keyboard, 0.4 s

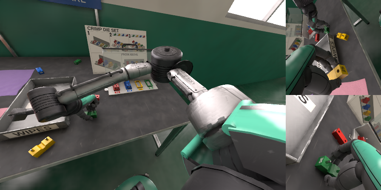R -182 387 254, 25 97 6, -23 0 97, 27, tips 15 25 124, 23 67 125, 6 69 125, -10 40 66, -22 39 59. L -462 273 26, -14 97 22, -85 0 -52, 18, tips 14 -30 124, 25 -62 125, 5 -63 125, -11 -43 56, -22 -42 51. Base. Head -37 33. Camera 407, 10 68 73, 99 -14 0

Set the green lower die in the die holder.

R> x8 thumb 0 5 0 index 0 1 1 middle 0 -3 0 L> x15
